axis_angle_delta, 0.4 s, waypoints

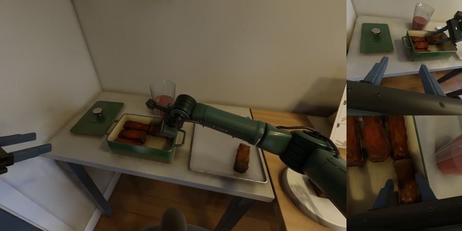R 547 47 839, 44 37 -82, 90 -17 40, 46. L 374 353 959, 75 -43 -49, -50 -87 -1, 65. Base. Head 0 40. Camera 115 0 1268, 77 0 -64, 0 -100 0

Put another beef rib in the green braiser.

right position: 0.4 -1.9 6.3; rotation: 0.09 0.99 -0.13 0.6; gripper: 4.9
left position: 0.0 0.0 0.1; rotation: 0.36 -0.05 -0.93 0.3
base: -0.1 0.0 0.0
